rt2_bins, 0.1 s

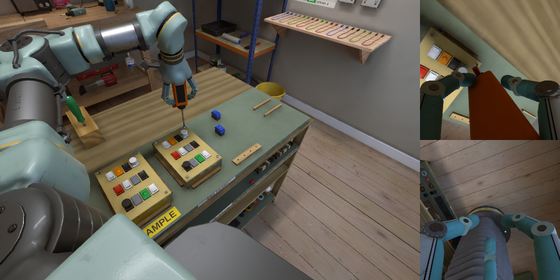R 444 -335 147, 0 0 -100, -89 -46 0, 38, tips 0 -27 146, 23 14 146, -23 13 147. L 495 461 206, 21 16 -97, 53 81 25, 41, tips 0 26 144, 27 -15 145, -25 -12 145. Base. Head 36 46. Camera 88 46 583, 57 41 -72, 58 -81 0

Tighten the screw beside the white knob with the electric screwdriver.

0 128 128 128 128 128 128 187 128 128 128 128 128 128 128 128 128 128 128 128 128 128 128 209 128 128 128 128 128 128 128 128 128 128 128 128 128 128
